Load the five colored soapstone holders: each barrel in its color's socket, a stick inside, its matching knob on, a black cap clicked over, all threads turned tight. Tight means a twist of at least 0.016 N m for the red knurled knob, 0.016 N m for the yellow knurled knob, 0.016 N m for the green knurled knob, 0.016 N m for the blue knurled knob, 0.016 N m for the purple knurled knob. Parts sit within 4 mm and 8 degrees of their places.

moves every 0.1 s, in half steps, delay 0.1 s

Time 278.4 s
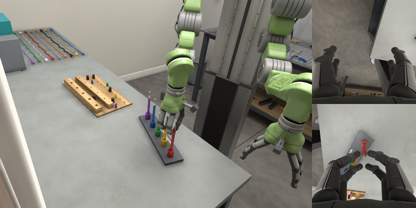C533 R523631413500600500442500418016t518484646i518516646m482511644r482488644e537592485 L594624366500600500424500565126t518574647i518426647m482426647r482574647e613580439

R501484503i500502500
R499470504t500498500r500496501
R498458506
R497450508i500501500
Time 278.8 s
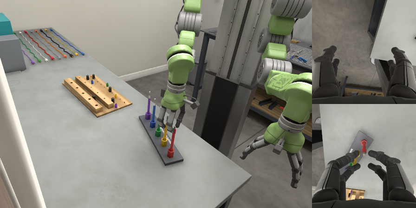C533 R523627413500600500442500418021t519482647i518518646m482518646r482482646e537591485 L594624366500600500424500565126t518574647i518426647m482426647r482574647e613580439

R492446512
R477450533502502504500
R461456553503506507500
R447474570504508508500m500501500e494462552
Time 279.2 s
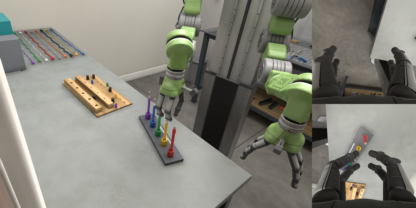C533 R519616418498600501441500419022t518481647i518519646m482518646r482481646e537582487 L594624366500600500424500565126t518574647i518426647m482426647r482574647e613580439

R437492581506508509500e494470559
R434506586508508510500e495480560
R432514585508508510500e498486557
R432518585508508510500e498494552
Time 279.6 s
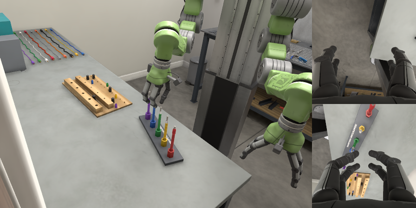C533 R506616436492600506437500423022t518481647i518519646m482519646r482481646e536576500 L594624366500600500424500565126t518574647i518426647m482426647r482574647e613580438

R434518586509510508500e500504546
R434518586509510508500e501510542
R436518587508508510500e502512540
R436520590508508510500e506514538
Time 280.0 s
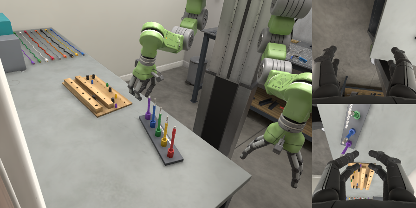C533 R491620454487598512432500427022t518481647i518519646m482519646r482481646e536577511 L594624366500600500424500565126t518574647i518426647m482426647r482574647e613580438

R437520588508508510500e506512533
R439520589510508510500
R442518591510508510500
R444520592509508508500
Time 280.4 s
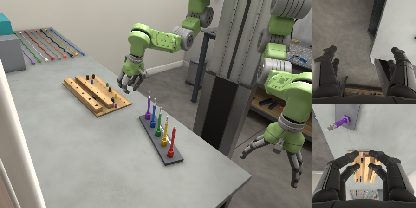C533 R479624471483597518428500431022t518481647i518519646m482519646r482481646e537579519 L594623366500600500424500565126t518574647i518426647m482426647r482574647e613580438

R446520594508508510500
R449518596508508510500
R452520598509508508500
R456528596509508508500
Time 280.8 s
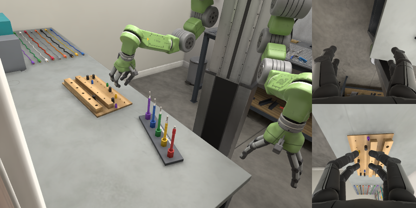C533 R466629495478594526423500436022t518481647i518519646m482519646r482481646e539583525 L594624366500600500424500565126t518574647i518426647m482426647r482574647e613580438

R459540588509508508500
R465556576507506507500
R472568558505504506500
R482570536504502505500
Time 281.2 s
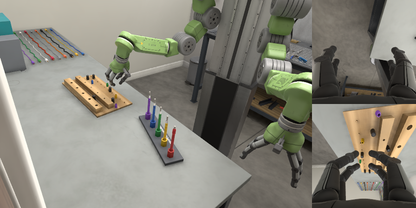C533 R459638511476592532420500440022t518481647i518519646m482519646r482481646e541588528 L594623366500600500424500565126t518574647i518426647m482426647r482574647e613580438

R492562519
R497546508501500503500
R499528502
R500512500
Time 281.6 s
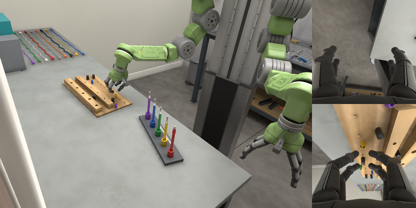C533 R456651517475591534419500441022t518481647i518519646m482519646r482481646e542592528 L594624366500600500424500565126t518574647i518426647m482426647r482574647e613580438

R502502501500500500500
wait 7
R502500501
hold
hold
R502500501
R502506501
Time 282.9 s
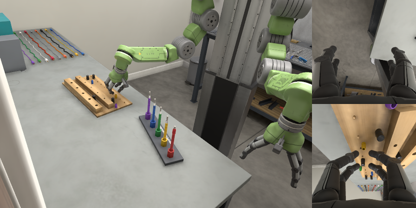C533 R456653516475591534419500441022t518481647i518519646m482519646r482481646e542593528 L594624366500600500424500565126t518574647i518426647m482426647r482574647e613580438

R502514501
R500520500
R500524500t500503500i500498500m500498500r500502500
R501520503t500505500i500495500m500496500r500504500
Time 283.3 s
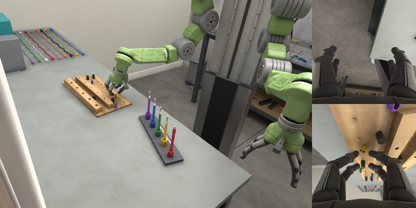C533 R456656516475591534419500441022t518481647i518519646m482519646r482481646e541594528 L594624366500600500424500565126t518574647i518426647m482426647r482574647e613580438

R501514503t500505500
Rt500505500i500495500m500496500r500505500
Rt500505500i500495500m500496500r500505500
Rt500505500i500495500m500496500
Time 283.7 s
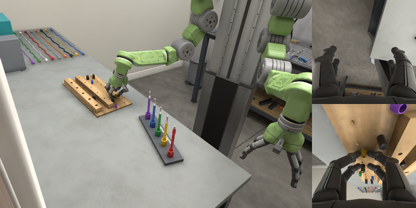C533 R456659516475591534419500441012t518486647i518515646m482515646r482485646e541595528 L594624366500600500424500565126t518574647i518426647m482426647r482574647e613580438

Rt500500499i500500499m500496500r500505500
R502500501t500499499i500500499m500496500r500505500
Rm500496500r500505500
Rm500496500r500505500
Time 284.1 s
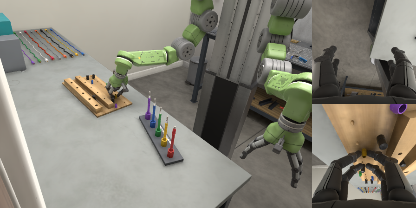C533 R456659516475591534419500441011t518487647i518514647m482511646r482491647e541595528 L594624366500600500424500565126t518574647i518426647m482426647r482574647e613580438

Rm500496500r500504500
R501496503m500496500
R501486503t500503499i500496499m500496498r500504498
R500470500t500506498i500490497m500491496r500510495
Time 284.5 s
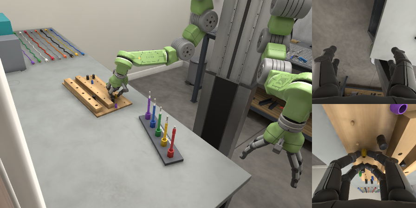C533 R456659516475591534419500441011t518487646i518514646m482508647r482494647e541595528 L594624366500600500424500565126t518574647i518426647m482426647r482574647e613580438

R498446496t500510496i500485494m500486493r500515492
R490428490
R474426475500498500500t500510496m500486493r500515493e468472483
R458432459500496500500
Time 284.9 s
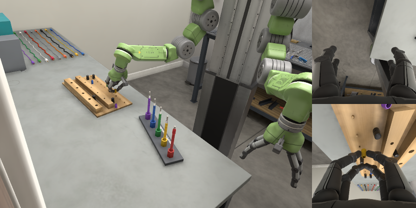C533 R455648515475591534420500441008t518488646i518512646m482506646r482495646e541592528 L594624366500600500424500565126t518574647i518426647m482426647r482574647e613580438

R451450452
R447468449500496500500r500514493
R456484458
R470490470500496500500
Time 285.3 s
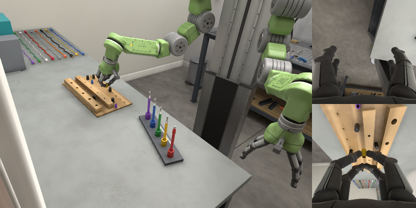C533 R445637505474591533421500438007t518488646i518512646m482506646r482496646e529587521 L594624366500600500424500565126t518574647i518426647m482426647r482574647e613580438

R491492477500496500500
R512492479499494502500
R534486468499488502500
R554480452500482500500
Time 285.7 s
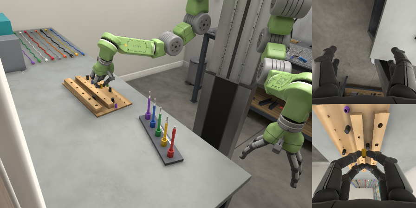C533 R442635499473591533423500436007t518488646i518512646m482506646r482496646e525586518 L594623366500600500424500565126t518574647i518426647m482426647r482574647e613580439

R565476440500478500500
R572476433500476500500
R575474430498474499500
R575474430498474499500e526486501
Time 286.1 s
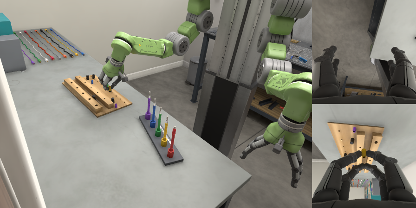C533 R453631488468590529433500426007t518488646i518512646m482506646r482496646e533586519 L594624366500600500424500565126t518574647i518426647m482426647r482574647e613580438

R575474430501474498500e521482497
R576474431501474498500
R576474431498474499500
R575474430498474499500
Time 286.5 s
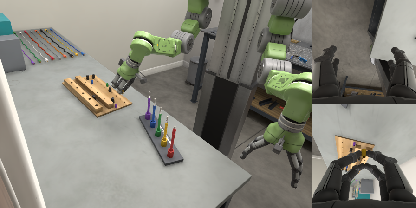C533 R469626472463590522449500414007t518488646i518512646m482506646r482496646e538583519 L594624366500600500424500565126t518574647i518426647m482426647r482574647e613580438

R576474428498474499500
R576472428498474499500
R575474430501474498500
R575474430501474498500e508478467
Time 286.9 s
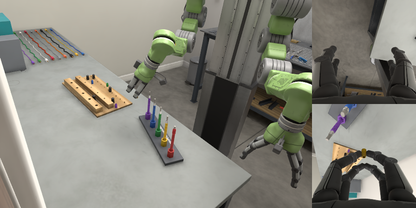C533 R488619453459590513469500405007t518488646i518512646m482506646r482496646e540581515 L594624366500600500424500565126t518574647i518426647m482426647r482574647e613580438

R576476431498476499500e510478468
R572478433498476499500
R568482435498476499500
R564492442498478499500
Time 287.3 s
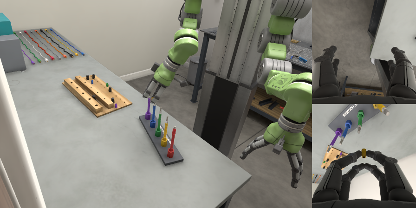C533 R504614438457590506488500401007t518488646i518512646m482506646r482496646e543577508 L594624366500600500424500565126t518574647i518426647m482426647r482574647e613580438

R554506452498482499500
R539518464498486499500
R520522482498492499500
R507522497
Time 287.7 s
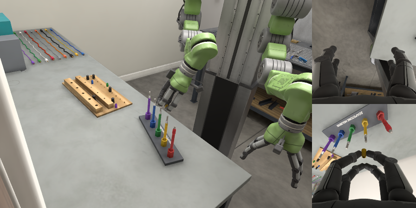C533 R516615426457590500501500400007t518488646i518512646m482506646r482496646e545577501 L594624366500600500424500565126t518574647i518426647m482426647r482574647e613580438

hold
R499502504
hold
hold
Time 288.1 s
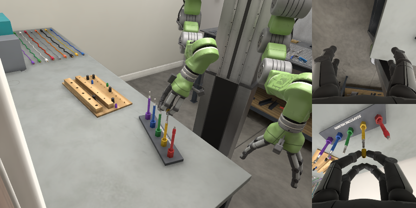C533 R517618425457590499502500400007t518488646i518512646m482506646r482496646e546579501 L594624366500600500424500565126t518574647i518426647m482426647r482574647e613580438

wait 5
R499498504
hold
hold
hold
R499502504
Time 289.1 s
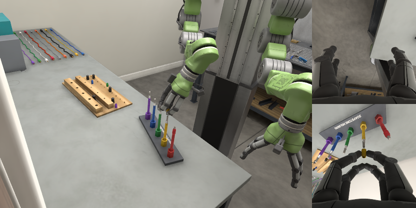C533 R517618425457590499502500400007t518488646i518512646m482506646r482496646e545579501 L594624366500600500424500565126t518574647i518426647m482426647r482574647e613580438

R499506504
R499508504
R501508503
R501508503
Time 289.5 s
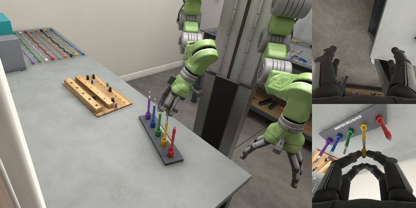C533 R517620425457590499502500400007t518488646i518512646m482506646r482496646e545579502 L594624366500600500424500565126t518574647i518426647m482426647r482574647e613580438

R499508502500498500500
R499510502
R501510503
R501508503
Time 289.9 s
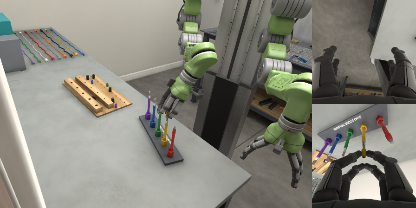C533 R517622425457590499503500400007t518488646i518512646m482506646r482496646e545580502 L594624366500600500424500565126t518574647i518426647m482426647r482574647e613580438

R499508504
R499510504
R499510504
R501510503
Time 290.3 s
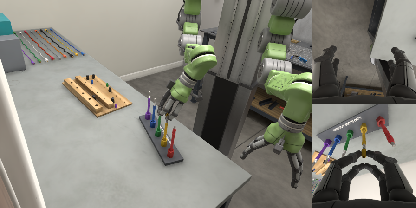C533 R517624425457590499503500400007t518488646i518512646m482506646r482496646e545581502 L594624366500600500424500565126t518574647i518426647m482426647r482574647e613580438

R501510503
R501510503
R499514504
R499490502
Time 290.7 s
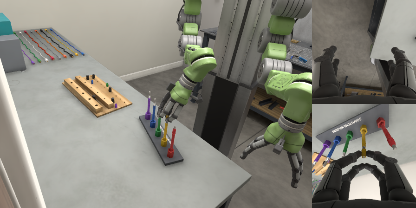C533 R517627425458591499503500400007t518488646i518512646m482506646r482496646e545582502 L594624366500600500424500565126t518574647i518426647m482426647r482574647e613580438

hold
hold
hold
hold
hold
